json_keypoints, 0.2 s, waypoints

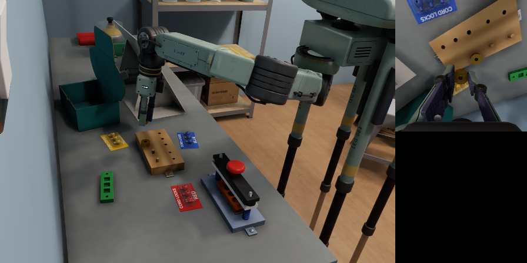R 718 -132 105, 12 -3 -99, 46 89 2, 25. Base. Camera 920 764 611, -34 -79 -51, -93 35 7
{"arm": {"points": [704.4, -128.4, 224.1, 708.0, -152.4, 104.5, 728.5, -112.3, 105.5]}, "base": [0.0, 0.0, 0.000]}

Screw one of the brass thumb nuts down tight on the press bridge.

{"arm": {"points": [658.5, -61.8, 261.1, 691.6, -77.2, 146.4, 697.7, -57.9, 147.4]}, "base": [-0.5, 0.1, 0.000]}
